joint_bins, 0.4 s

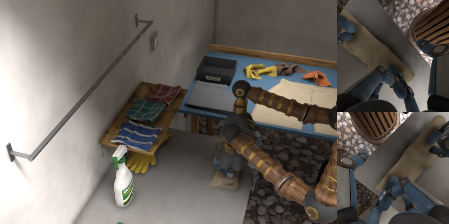R joints -23 -9 28 109 16 -105 -4, 455 -247 956, -6 20 -98, 100 6 -5, 105, tips 0 -97 179, -25 0 113, -4 27 179, 7 0 165. L joints -88 -1 52 99 15 -91 40, 445 -94 945, -4 -28 -96, -100 -5 5, 110, tips 0 97 179, -26 0 113, 1 -32 179, 7 0 164. Torso joints 665. Base. Camera 279 1205 2206, 26 -76 -59, -95 -32 -1

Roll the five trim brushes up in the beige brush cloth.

128 128 128 128 128 128 128 145 128 128 128 128 128 128 136 134 127 128 128 128 128 128 128 128 128 128 128 144 128 128 128 128 128 128 128 128 128 128 128 128 128 128 128 128
